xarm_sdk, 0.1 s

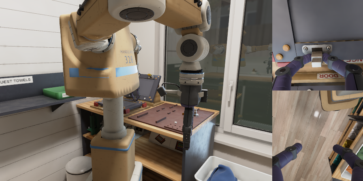R 323 -330 1091, 0 0 -100, 17 99 0, 61, tips 0 -39 146, 0 38 147. L -31 723 928, 2 -3 -100, -86 50 -3, 15, tips 0 15 145, 0 -16 146. Base. Camera 272 -803 1310, -19 96 -19, 98 19 0
right.set_servo_cartesian([323.0, -330.1, 1091.4, -179.9, -0.1, 170.2])
right.set_gripper_position(410)
right.move_thumb(0.0, -38.9, 146.3)
right.move_index(0.0, 38.5, 146.9)
left.set_servo_cartesian([-31.5, 723.1, 928.0, -178.5, -0.9, -120.3])
left.set_gripper_position(101)
left.move_thumb(0.0, 15.3, 145.4)
left.move_index(0.0, -16.3, 146.0)
base.move(0.0, 0.0, 0.0)

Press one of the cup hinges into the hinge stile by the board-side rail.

right.set_servo_cartesian([322.9, -329.7, 1091.5, -179.9, -0.1, 170.3])
right.set_gripper_position(409)
right.move_index(0.0, 38.8, 146.9)
left.set_servo_cartesian([-31.0, 722.6, 925.0, -178.5, -0.9, -120.3])
left.set_gripper_position(0)
left.move_thumb(0.0, 0.4, 138.5)
left.move_index(0.0, 7.7, 135.1)
base.move(0.1, 0.0, 0.0)
